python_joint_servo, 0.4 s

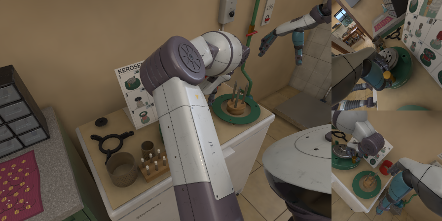R joints 37 104 31 111 110 -76 9, 595 -439 322, -1 0 -100, 94 34 -1, 119, tips 21 -14 152, 30 130 154, 6 130 155. L joints 162 -8 -120 79 125 -105 165, 679 -149 132, 0 1 -100, 10 -99 -1, 28, tips 22 -33 153, 33 -82 154, 9 -81 154. Torso joints 272. Camera 143 308 720, 68 -33 -66, -48 -88 -5
right.servo_j([0.645, 1.815, 0.534, 1.937, 1.920, -1.331, 0.164])
right.gripper.move(0.119)
right.move_thumb(0.021, -0.014, 0.152)
right.move_index(0.030, 0.130, 0.154)
right.move_middle(0.006, 0.130, 0.155)
left.servo_j([2.827, -0.136, -2.090, 1.383, 2.180, -1.839, 2.881])
left.gripper.move(0.028)
left.move_thumb(0.022, -0.033, 0.153)
left.move_index(0.033, -0.082, 0.154)
left.move_middle(0.009, -0.081, 0.154)
torso.move(0.272)

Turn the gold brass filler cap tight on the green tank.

right.servo_j([0.643, 1.816, 0.533, 1.938, 1.919, -1.330, 0.164])
left.servo_j([2.745, 0.058, -1.872, 1.710, 1.621, -1.719, 2.322])
left.gripper.move(0.011)
left.move_thumb(0.022, -0.047, 0.149)
left.move_index(0.033, -0.076, 0.153)
left.move_middle(0.009, -0.074, 0.152)
torso.move(0.274)
